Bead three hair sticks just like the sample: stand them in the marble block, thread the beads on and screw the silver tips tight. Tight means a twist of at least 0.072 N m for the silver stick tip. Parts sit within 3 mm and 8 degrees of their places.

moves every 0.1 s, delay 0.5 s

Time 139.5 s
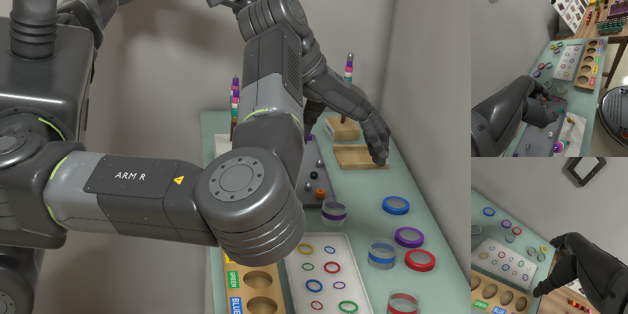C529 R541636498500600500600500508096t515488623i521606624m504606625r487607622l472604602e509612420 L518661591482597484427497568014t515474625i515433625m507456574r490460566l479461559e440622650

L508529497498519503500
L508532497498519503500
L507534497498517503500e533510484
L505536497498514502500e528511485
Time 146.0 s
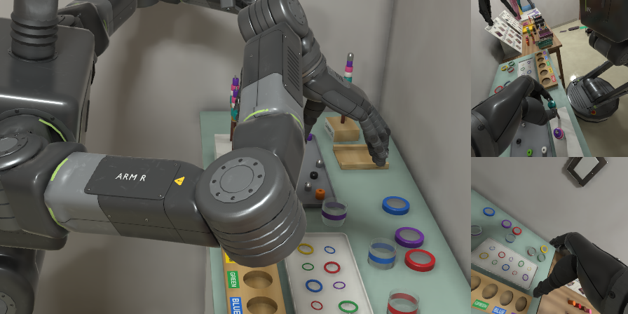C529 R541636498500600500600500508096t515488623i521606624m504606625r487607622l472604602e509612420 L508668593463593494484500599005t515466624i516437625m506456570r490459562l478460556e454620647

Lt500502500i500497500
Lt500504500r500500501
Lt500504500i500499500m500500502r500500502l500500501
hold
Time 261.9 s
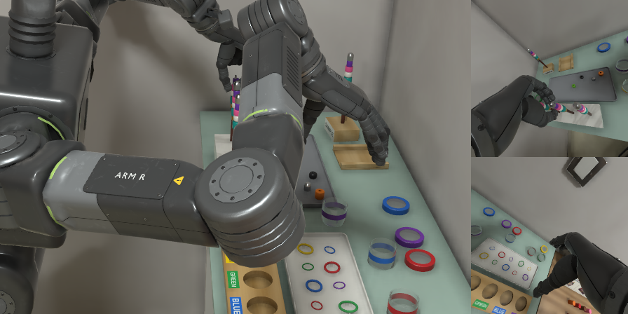C529 R541636498500600500600500508096t515488623i521606624m504606625r487607622l472604602e509612420 L506659607500600499423499437019t515470624i523437625m507437625r490460565l479461559e432623651

L498499499500477501500t500495500i500505500m500505500
L499498500t500495500i500505500m500505500
Lt500499500i500505500m500505500
Lt500497498i500501499m499501499
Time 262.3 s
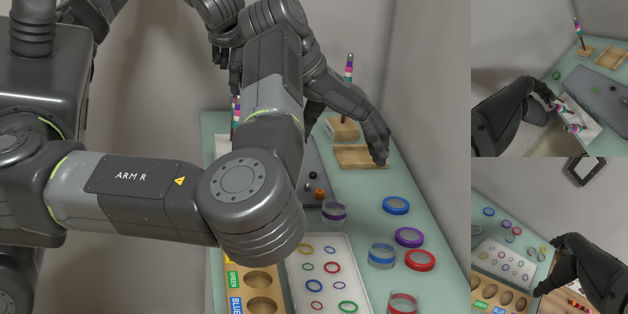C529 R541636497500600500600500508096t515488623i521606624m504606625r487607622l472604602e509612420 L507658607501600500496500400015t515468624i523438625m507438625r490460566l479461559e457603642

Lt501491497i499502498m499501498r500500498l500500499
Lt501486496i499503498m499503498r500500497l500500497
L499498499500504500500t501488496i499505498m500504498l501500497
L499498499500514500500t501490497i499506498r500500497e492501504
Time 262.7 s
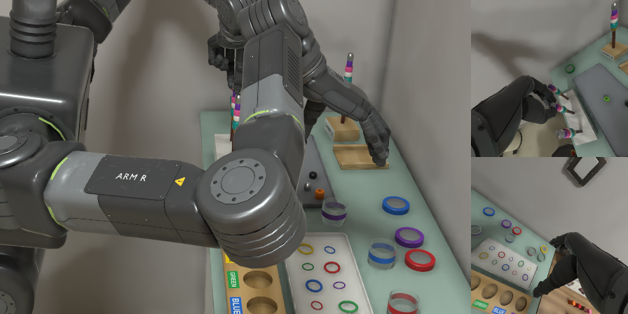C529 R541636497500600500600500508096t515488623i521606624m504606625r487607622l472604602e509612420 L506658606500600500516500401007t515466625i524443626m507443626r490460566l479461559e460599639

L499499499500527500500m500505498r500500497l501499498
L498499500500541500500t501491497l500500498
L498499500500551499500r500500497l500500498e459527522
L498499500500555499500l500500498
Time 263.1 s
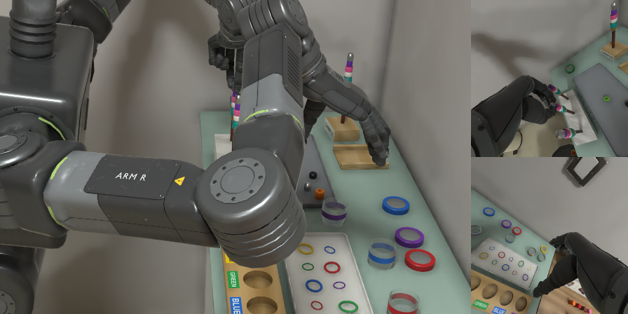C529 R541636497500600500600500508096t515488623i521606624m504606625r487607622l472604602e509612420 L506658606500600500514500401005t515463624i524442625m506442625r490460563l479461557e460600639

L499499499500556499500r500499497l500499498
L499499500500556500500
L499499500500557500500
L499499500500556499500i499506498r499499499l500499499
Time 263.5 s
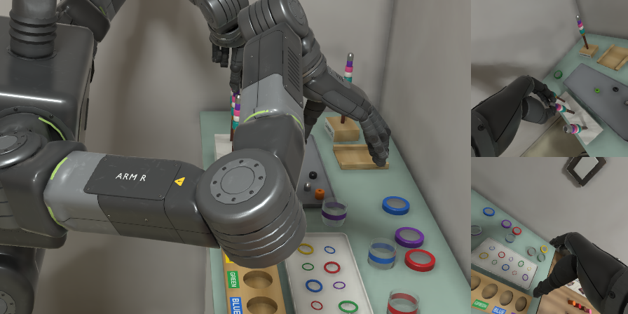C529 R541636497500600500600500508096t515488623i521606624m504606625r487607622l472604602e509612420 L506658606500600500465499406005t515463624i524443625m506443625r491460560l479461554e450605645

L499499500500556499500
L500499500499556500500
L500499500499557500500r500499499l500499499
L500498500499557500500
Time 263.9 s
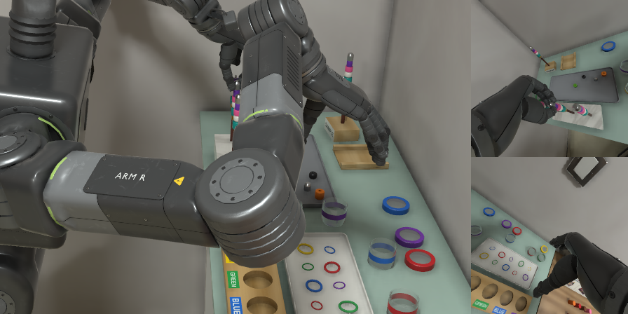C529 R541636498500600500600500508096t515488623i521606624m504606625r487607622l472604602e509612420 L506659607499600500410499456005t515463624i524443625m506443625r491459557l479460552e430625651

L500498500499557499500
L501499499499557499500
L501499499499553499500
L500498499500543500500
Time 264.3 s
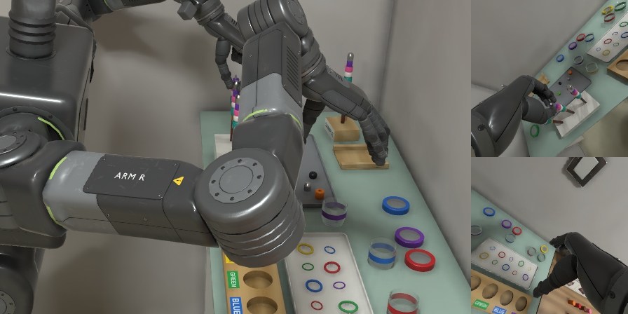C529 R541636498500600500600500508096t515488623i521606624m504606625r487607622l472604602e509612420 L506659607499600500402499521005t515463624i524443625m506443625r490459557l478459552e420635651

L500498499500530500500t500494498i499504499m500502499
L499498499500517500500t500499500i500501500m500501500
L499499499500503500500t500501500i500499500m500499500
L498499499500488500500t500501500i500498500m500498500
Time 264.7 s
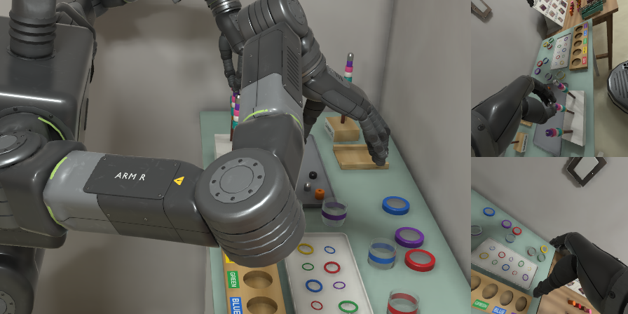C529 R541636498500600500600500508096t515488623i521606624m504606625r487607622l472604602e509612420 L506659607500600500451500587005t515463624i524443625m506443625r490458556l478458551e426629651

L498499499501473500500t500502500i500498500m500498500
L498499499501458500500t500502500i500497500m500497500
L499498499501448500500t500503500i500497500m500496500
L499498499500444499500t500503500i500497500r500500503l500502504e475524497
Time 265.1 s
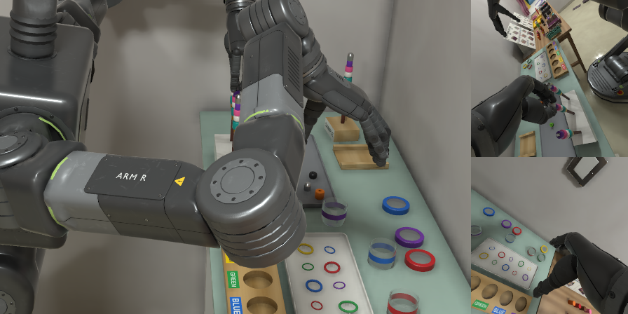C529 R541636498500600500600500508096t515488623i521606624m504606625r487607622l472604602e509612420 L507658607500600500477500597007t515465624i524442625m506442625r490458556l478458551e432624651

L499498498500443499500t500503500r500501504l500501503
L499499498500442500500m500499500r500502507l501502505
L499499498500442500500l500500503
L500499498500443500500r500501504l500500503
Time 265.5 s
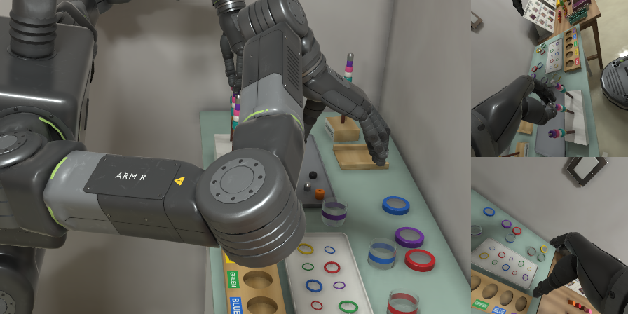C529 R541636498500600500600500508096t515488623i521606624m504606625r487607622l472604602e509612420 L506659607499600501433499575013t515467624i524439625m506439625r490458556l478458551e423631651

L500499498500443500500r500500502l500500502
L500499498500443500500r500500502e547459498
L500499498500442500500e555451492
L500499499501443501500r500500501l500500501
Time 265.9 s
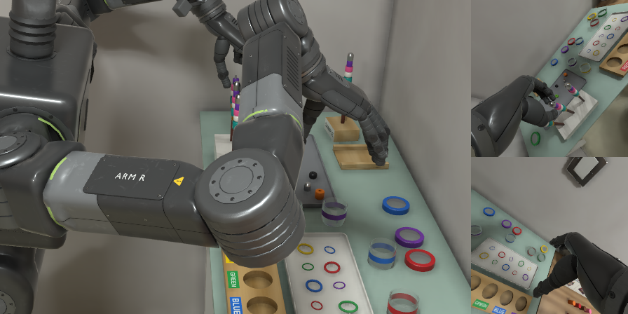C529 R541636498500600500600500508096t515488623i521606624m504606625r487607622l472604602e509612420 L506659607499600500400499506018t515470624i524437625m506437625r490460563l478460556e420634651

L500499500501442501500e559454479
L501499498501442502500e555457475
L500498499501447501500t500496500i500505500m500504500l501501501e543464475
L499498499501457501500t500495500e530471478
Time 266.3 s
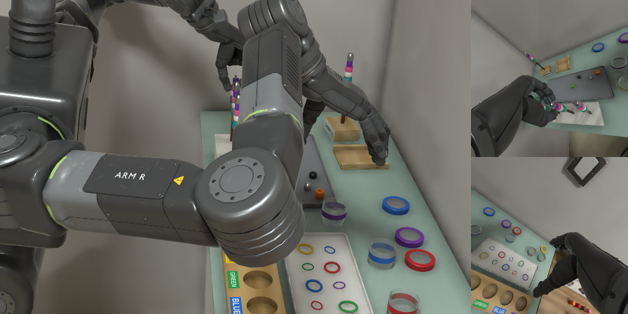C529 R541635498500600500600500508096t515488623i521606624m504606625r487607622l472604602e509612420 L506659606500600499418499443018t515470624i524437625m506437625r490460565l478460558e431625651

L498498499500470501500i499506500m500504500e517478484
L498499499500484501500t500496500i499506500m500504500
Lt500498500i500506500m500504500
Lt500501500i500501499m500502500
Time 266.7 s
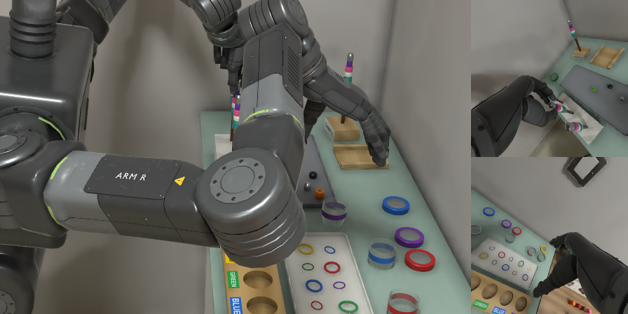C529 R541636497500600500600500508096t515488623i521606624m504606625r487607622l472604602e509612421 L507659606501600499490500401016t515469624i524438626m506437625r490460566l478460559e456604643

Lt501494498i499502498m500501499
Lt501489496i499503498m500502498r500499498l500500498
Lt501486496i499506499m500504498r500500497
Lt501488496i499506498r500500497l501500497
